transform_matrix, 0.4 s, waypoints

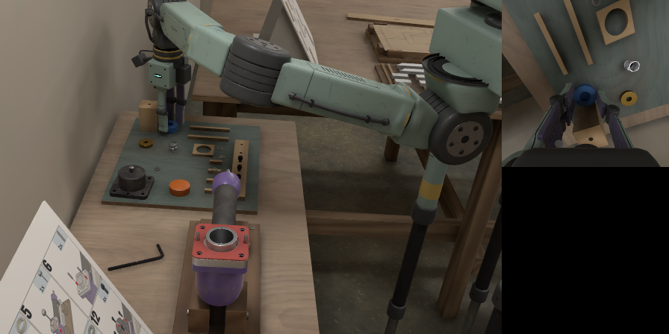R 621 -427 38, 0 0 -100, 69 72 0, 37. Camera 898 758 666, -32 -79 -52, -94 34 6
matrix: -0.722 0.692 -0.005 0.621 0.692 0.722 -0.002 -0.427 0.002 -0.005 -1.000 0.038; gripper: 0.037

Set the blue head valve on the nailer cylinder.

matrix: -0.721 0.692 -0.005 0.623 0.692 0.721 -0.002 -0.415 0.002 -0.005 -1.000 0.114; gripper: 0.029
